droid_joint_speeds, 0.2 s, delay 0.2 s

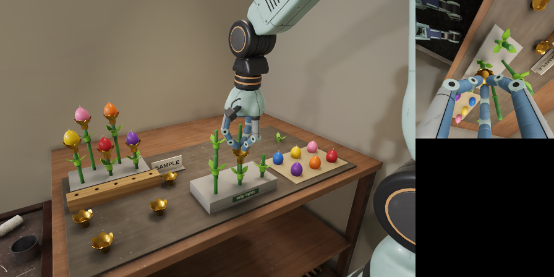R joints 18 -5 124 3 47 0, 334 -108 167, 8 -3 -100, 94 -33 9, 8, tips 0 -12 145, 10 6 145, -10 6 145. Torso joints 239. Base. Camera 31 407 452, 57 -71 -41, -79 -62 -2

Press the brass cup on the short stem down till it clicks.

[0.00, 0.07, 0.06, 0.01, -0.13, 0.00, 0.98, 0.000, 0.011, -0.005, -0.014, -0.008, 0.001, 0.014, -0.008, 0.001, 0.000, 0.000, 0.000, 0.00]
